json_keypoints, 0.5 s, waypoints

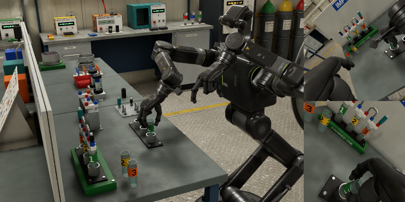R 540 85 91, 2 -3 -100, 100 0 2, 30, tips 15 23 124, 24 64 125, 7 70 125, -10 43 56, -22 41 51. L 379 276 255, 0 0 -100, -100 0 0, 96, tips 15 12 123, 23 -106 124, 6 -106 125, -10 -40 66, -21 -39 59. Base. Camera 1007 1321 706, -34 -87 -36, -93 37 -3
{"right": {"points": [538.0, 88.8, 211.4, 515.6, 85.3, 91.0, 565.3, 85.4, 92.0], "thumb": [14.8, 22.6, 124.0], "index": [23.6, 64.2, 125.3], "middle": [6.9, 70.3, 125.0], "ring": [-9.9, 42.8, 55.7], "little": [-21.8, 41.4, 50.9]}, "left": {"points": [379.4, 276.8, 374.9, 320.8, 276.5, 255.1, 436.8, 276.5, 254.6], "thumb": [15.0, 12.3, 123.0], "index": [23.2, -105.6, 124.3], "middle": [6.0, -106.2, 125.3], "ring": [-10.0, -39.8, 66.1], "little": [-21.2, -39.2, 59.5]}, "base": [0.0, 0.0, 0.000]}

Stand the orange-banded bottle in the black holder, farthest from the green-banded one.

{"right": {"points": [537.6, 89.1, 273.4, 501.6, 85.7, 152.7, 578.5, 85.8, 154.2], "thumb": [14.8, 10.2, 124.0], "index": [23.7, 81.7, 125.3], "middle": [5.9, 82.6, 125.1], "ring": [-9.7, 40.8, 64.1], "little": [-21.4, 39.4, 58.5]}, "left": {"points": [378.9, 276.5, 375.0, 320.4, 276.4, 255.3, 436.4, 276.4, 254.8], "thumb": [15.0, 12.0, 123.1], "index": [23.3, -105.6, 124.3], "middle": [5.5, -106.2, 125.3], "ring": [-10.0, -39.9, 66.4], "little": [-21.0, -39.3, 59.4]}}
